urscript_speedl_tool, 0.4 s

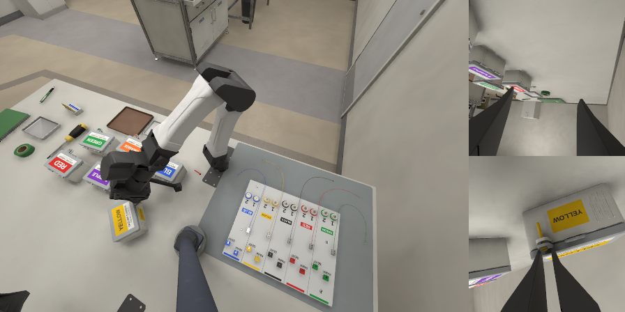R -332 553 135, -66 66 -35, 38 -10 -92, 12. L -479 442 -121, -43 72 54, -80 -2 -61, 75. Camera 627, 0 88 48, 100 0 0

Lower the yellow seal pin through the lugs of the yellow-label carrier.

speedl(in_tool([-0.009, -0.002, -0.020, 0.01, 0.02, 0.02]), a=5) # right
rq_move(214) # right
speedl(in_tool([0.000, 0.000, 0.000, 0.00, 0.00, 0.00]), a=5) # left
rq_move(0) # left
